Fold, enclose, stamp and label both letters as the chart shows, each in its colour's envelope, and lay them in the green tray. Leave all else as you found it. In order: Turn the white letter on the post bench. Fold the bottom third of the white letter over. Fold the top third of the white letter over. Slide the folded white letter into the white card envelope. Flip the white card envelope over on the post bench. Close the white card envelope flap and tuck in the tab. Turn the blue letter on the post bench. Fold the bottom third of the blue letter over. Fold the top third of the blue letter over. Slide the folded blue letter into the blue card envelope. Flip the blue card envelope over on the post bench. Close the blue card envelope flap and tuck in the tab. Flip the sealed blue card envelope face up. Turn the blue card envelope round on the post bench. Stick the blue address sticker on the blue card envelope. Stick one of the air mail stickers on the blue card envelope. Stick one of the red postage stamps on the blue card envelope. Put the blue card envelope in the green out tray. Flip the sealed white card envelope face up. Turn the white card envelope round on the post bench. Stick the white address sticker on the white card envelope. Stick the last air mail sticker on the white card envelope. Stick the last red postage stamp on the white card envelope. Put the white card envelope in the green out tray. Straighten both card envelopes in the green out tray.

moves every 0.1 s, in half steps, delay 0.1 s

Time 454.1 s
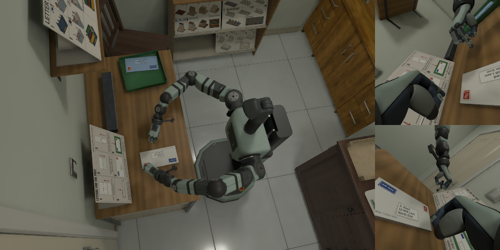C568 R483919396489593464475462411000t521539570i515543606m505537565r491534559e536885488 L478914354471594519578534448000t518463567i515460604m505463562r492467556e563836314

R504506499502500498500t498498498i500497499 L510506501500502500500
R507522495504498499500m500500499 L519516505500506498500
R509538491506496499500t499499499 L533532509498514498500
R512552490508496497500 L547546513496520497500
R511552492508496497500 L554554516496522497500
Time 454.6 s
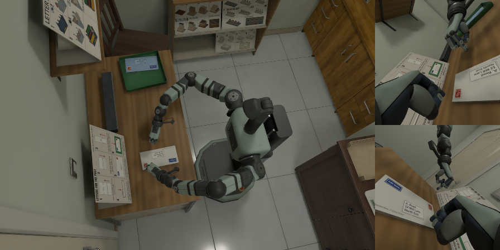C568 R484927394492594468476467409000t518537568i515540605m505537563r491534556e535887486 L485921356475595520573532440000t518463567i515460604m505463562r492467556e563838313

R509540493508498499500e494518483 L554554516499522496500
R507524495 L546546515499518496500
R504508499502498500500 L535532511498512498500
L521518507498508500500
R502496500500500500500 L510506501
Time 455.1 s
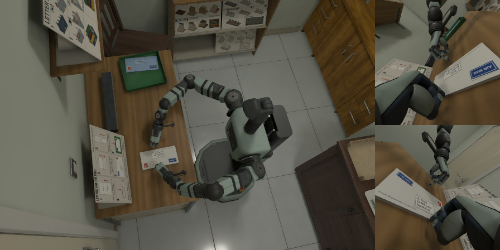C568 R486933394493596472478471407000t517537568i515540605m505537563r491534556e534889484 L495932359480596521565529430000t518463567i515460604m505463562r492467556e561842312

L504500501
hold
hold
R502512498 L502512500
R502526498 L502526500
R502532498 L502532500
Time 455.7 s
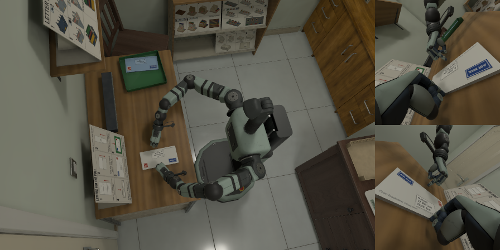C568 R486935393493596472477471407000t517537568i515540605m505537563r491534556e534890484 L495934360480596521564529429000t518463567i515460604m505463562r492467556e560843312

R503530496 L500528502
R505518493 L499516508
R507508491 L501508510i499497501
R508508487 L500510514
R506506485 L500508514i499496502
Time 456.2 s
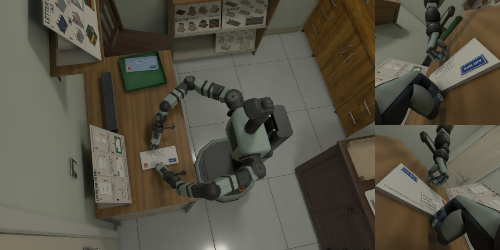C568 R486939392492595471477470407000t517537568i515538604m505537563r491534556e534892483 L495937361479595522564530430000t518463567i515462603m505463562r492467556e558847312

R506500489 L501500508
R507490493i499506502 L503492507i499495502
R507480495 L503480507i499494502
R507468497i498509503 L503466507i499493503
R507454497i498510504 L503452507i498491503
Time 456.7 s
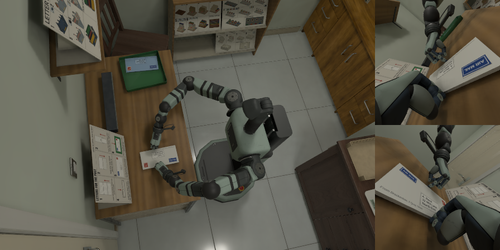C568 R486936391493596472477471407000t517537568i516534602m505537563r491534556e534890483 L494934362480596521565529429000t518463567i515465602m505463562r492467556e559844314

R505440495i498511504e494480497 L503442505i498490503
R507432495e493478495 L503432505i499492502
R507428493i498512504 L503428507i498490503e525462498
R507440493 L501440508i498489503
R507456493i498512504 L501456506
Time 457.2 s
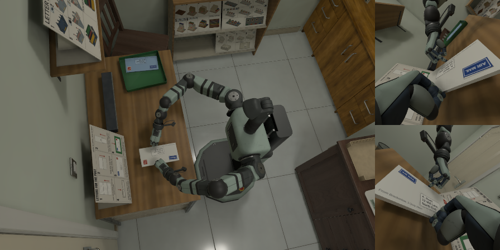C568 R486920391493596472477471407000t517537568i515536603m505537563r491534556e532883483 L494919362480596521565529429000t518464568i515464603m505463562r492467556e565833313

R505474493i498513504 L501474506i498488503
Ri498514504 L503488508i498488503
Ri498514504 L503494508502502500500i498487504
R505494493 L503496508
Ri498513503 Li498486504
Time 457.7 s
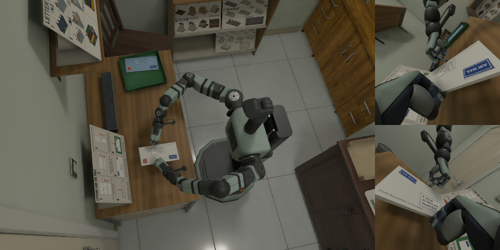C568 R486917391493596472477471407000t517537568i515537603m505537563r491534556e532882483 L494916362480596521565529429000t518463568i515464603m505463562r492467556e567832313

Ri498514503
Li497484504
B500498500
Li497483504 B500494500
B500487500
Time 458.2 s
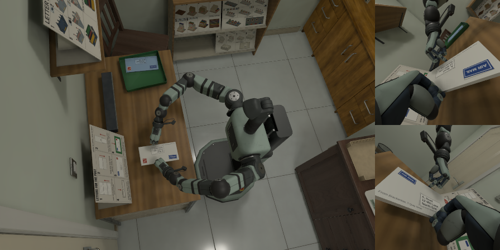C568 R486917391493596472477471407000t517536568i515537603m505537563r491534556e532882483 L494916362480596521565529429000t518463568i515462604m505463562r492467556e567832313

Ri498515504 B500480500
B500474500
Ri497516504 B500468501
Ri497518504 Li497484504 B500462501
Ri497519504 B500457500
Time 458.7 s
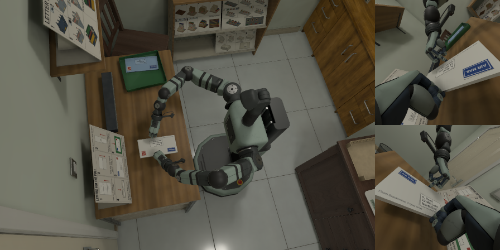C568 R483917404493596472477471407000t517537568i515536603m505537563r491534556e530882494 L492916375480596521565529430000t518463568i515462604m505463562r492467556e564832324

Ri497520504 Li497483504 B500452500
Ri497519504 B500448501
Ri497519504 Li497480504 B500443501
B500440501
Ri497520504 Li497480504 B500437501
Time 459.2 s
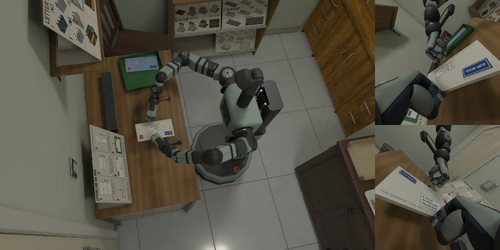C568 R477917435493596472477471407000t517537568i515538604m505537563r491534556e522882527 L485916405480596521565529430000t518463567i515461604m505463562r492467556e558832357

Ri497521504 B500434500
Li497481503 B500432500
Ri497521504 B500431501
B501431501
Li497480504 B501431501
